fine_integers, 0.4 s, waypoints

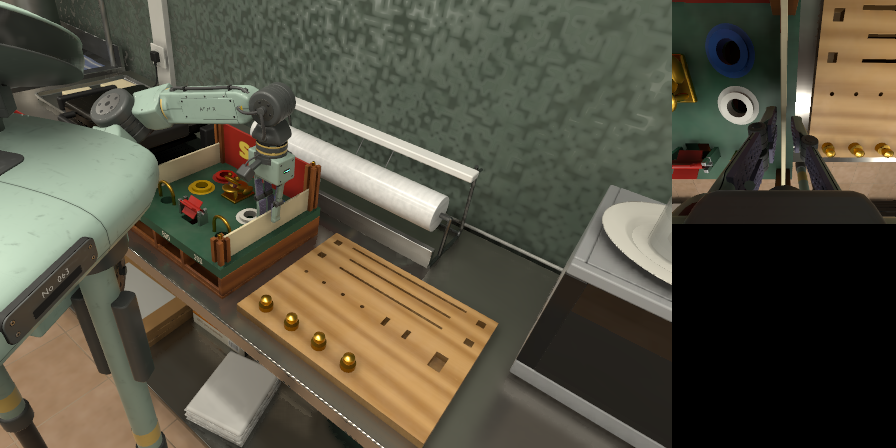R 502 -250 142, 0 0 -100, -46 -89 0, 18. Base. Camera -261 -468 704, 80 7 -59, 17 -98 11
50180,-25020,14200,30476,-7511,-20,1796,0,0,0

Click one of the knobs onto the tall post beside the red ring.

46238,-25699,18200,30844,-5717,-11,3601,-22,-32,-1
